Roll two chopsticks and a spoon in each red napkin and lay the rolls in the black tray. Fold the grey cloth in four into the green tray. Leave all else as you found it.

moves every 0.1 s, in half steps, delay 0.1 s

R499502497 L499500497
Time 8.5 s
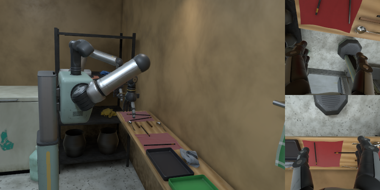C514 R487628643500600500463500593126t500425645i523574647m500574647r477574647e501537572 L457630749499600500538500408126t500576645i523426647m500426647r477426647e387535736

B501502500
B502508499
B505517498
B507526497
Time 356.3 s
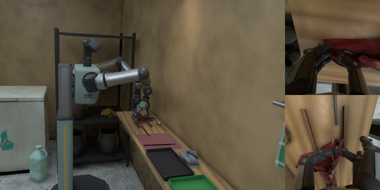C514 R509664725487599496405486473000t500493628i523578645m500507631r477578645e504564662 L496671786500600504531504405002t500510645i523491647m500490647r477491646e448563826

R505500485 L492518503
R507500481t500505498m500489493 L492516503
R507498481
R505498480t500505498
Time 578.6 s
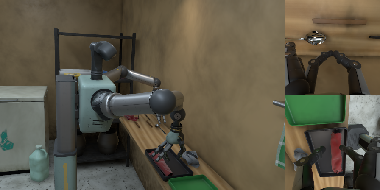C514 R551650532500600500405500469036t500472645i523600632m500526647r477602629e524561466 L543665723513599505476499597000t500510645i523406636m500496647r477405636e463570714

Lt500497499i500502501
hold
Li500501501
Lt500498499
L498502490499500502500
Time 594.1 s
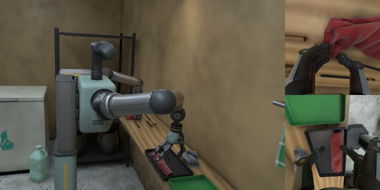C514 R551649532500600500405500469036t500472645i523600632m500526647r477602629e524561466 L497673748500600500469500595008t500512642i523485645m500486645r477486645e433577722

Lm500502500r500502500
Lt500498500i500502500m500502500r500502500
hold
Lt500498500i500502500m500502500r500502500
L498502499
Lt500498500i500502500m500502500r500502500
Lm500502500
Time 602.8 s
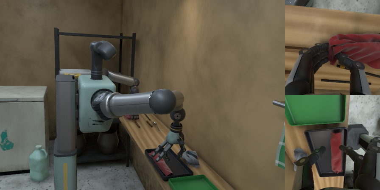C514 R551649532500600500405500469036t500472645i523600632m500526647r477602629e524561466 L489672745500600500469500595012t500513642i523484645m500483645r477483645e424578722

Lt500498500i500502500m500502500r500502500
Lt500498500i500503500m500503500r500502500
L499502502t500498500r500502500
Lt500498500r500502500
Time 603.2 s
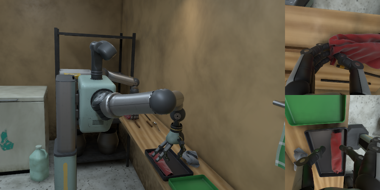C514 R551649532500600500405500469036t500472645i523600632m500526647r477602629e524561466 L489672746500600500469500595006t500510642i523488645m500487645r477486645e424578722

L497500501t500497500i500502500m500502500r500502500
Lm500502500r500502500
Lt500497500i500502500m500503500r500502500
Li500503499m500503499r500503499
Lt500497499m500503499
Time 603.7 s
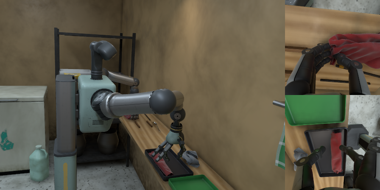C514 R551649532500600500405500469036t500472645i523600632m500526647r477602629e524561466 L489672746500600500469500595002t500508642i523490646m500488646r477488645e424578722

Lt500497499i500503499m500503499r500502500
Lm500503499r500502500
hold
Lm500504499
Lt500497499
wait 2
L495492502i500501500r500501500
L492480503
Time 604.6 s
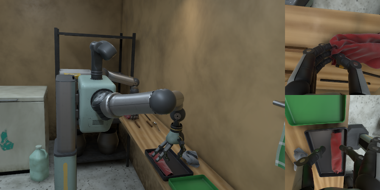C514 R551649532500600500405500469036t500472645i523600632m500526647r477602629e524561466 L489672746500600500469500595000t500507642i523492645m500489646r477491645e424578722

L491470505
L490464506
L489460508500504500500t500497499i500501500
L489458508500510500500
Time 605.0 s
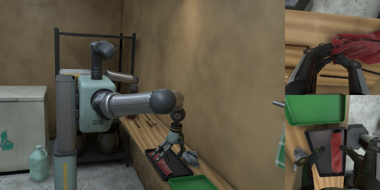C514 R551649532500600500405500469036t500472645i523600632m500526647r477602629e524561466 L487666747500600500469500595000t500507642i523493645m500489646r477492645e422578722

L489454508500516500500e495468496
L492462507500516500500m500505499e500462496
L494476504t500497499r500501500e504476497
Li500501500
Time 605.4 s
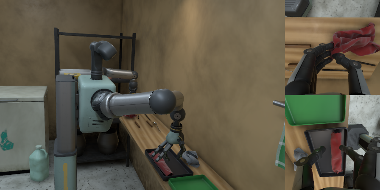C514 R551649532500600500405500469036t500472645i523600632m500526647r477602629e524561466 L486656750500600500479500598000t500507642i523493645m500489646r477492645e420572721

Lt500496499
hold
Li500501500m500505498r500501500
Lt500496498
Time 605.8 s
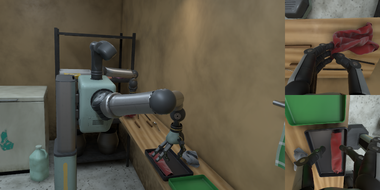C514 R551649532500600500405500469036t500472645i523600632m500526647r477602629e524561466 L485656750500600499479501598000t500507643i523494645m500489646r477493645e420572721

Lm500506498
Lt500495498i500501500
R498496499 L498496499
R498486499e500484500 L498486499e500484500
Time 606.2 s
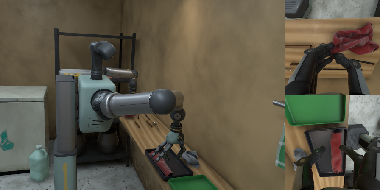C514 R551649532500600500405500469036t500472645i523600632m500526647r477602629e524561466 L485656750500600499479501598000t500506643i523494645m500489647r477494645e420572721

R498476499e500472500 L498474499r500501500e502470501
R498468499e500464500 L499466497i500501499e502462501
R499460497e500460500 L499460497e502460501
R499452497e498454499 L498450499i500501500e500456500
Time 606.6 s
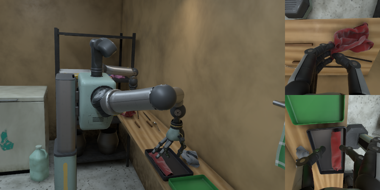C514 R551644532500600500405500469036t500472645i523600632m500526647r477602629e524555466 L486651750500600499479500598000t500506643i523495645m500489647r477494645e420567721

R498450499e498454499 L498448499e500454500
R498456499e500456500 L498456499e502456501
R498458499e500456500 L498460499m500507498e502456501
R498458499e500456500 L498458499e502454501
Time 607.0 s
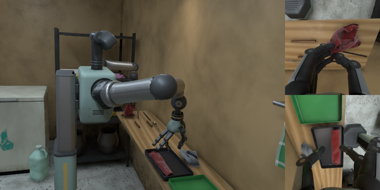C514 R551633532500600500405500469036t500472645i523600632m500526647r477602629e524546466 L486640750500600499479500598000t500506643i523495645m500489647r477494645e420558721

R498458499e500454500 L498456499e500454500
R498460499e500454500 L499458497e500454500
R498458499e500456500 L499458497e502456501
R499458497e500456500 L498458499e502456501
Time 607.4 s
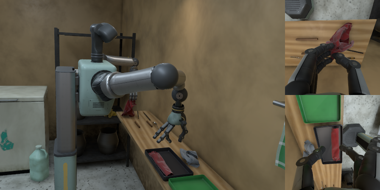C514 R551623532500600500405500469036t500472645i523600632m500526647r477602629e524536466 L486630750500600499479501598000t500506643i523495645m500489647r477494645e420548721

R499458497e500456500 L498458499e500454500
R498458499e500456500 L498456499e500454500
R498458499e499454502 L496456498e500456500
R498460499e499458502 L496460498e500458500
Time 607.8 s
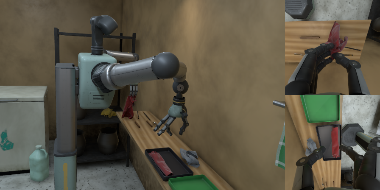C514 R551614532500600500405500469036t500472645i523600632m500526647r477602629e524526466 L486620750500600499479500598000t500506643i523495645m500489647r477494645e420538721

R498466499e500462500 L499466497e502462501
R498466499e500462500 L501464498e502462501
R499464497e500462500 L498462499e502460501
R499462497e500462500 L498462499e502460501
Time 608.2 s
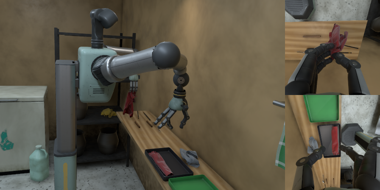C514 R551604532500600500405500469036t500472645i523600632m500526647r477602629e524515466 L486611750500600500479500598000t500506643i523495645m500489647r477494645e420527721

R496462498e500460500 L498460499e502460501
R496466498e502460501 L496464498e502460501
R498474499e504462502 L496474498e502460501
R498484499e502474501 L499484497e502472501
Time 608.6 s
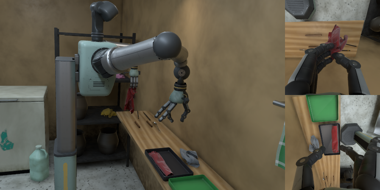C514 R551597532500600500405500469036t500472645i523600632m500526647r477602629e524509466 L486603750500600499479501598000t500506643i523495645m500489647r477494645e420521721

hold
hold
hold
hold
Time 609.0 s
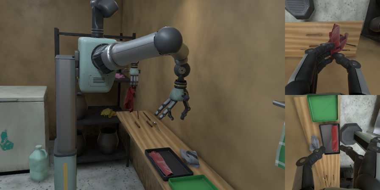C514 R551595532500600500405500469036t500472645i523600632m500526647r477602629e525506466 L486601750500600499479500598000t500506643i523495645m500489647r477494645e420517721

hold
R499500497
hold
hold
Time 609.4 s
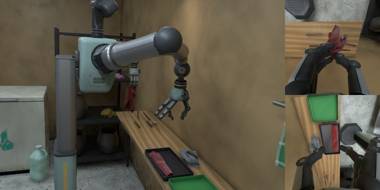C514 R551595532500600500405500469036t500472645i523600632m500526647r477602629e524506466 L486601750500600499479500598000t500506643i523495645m500489647r477494645e420517721

hold
hold
hold
hold
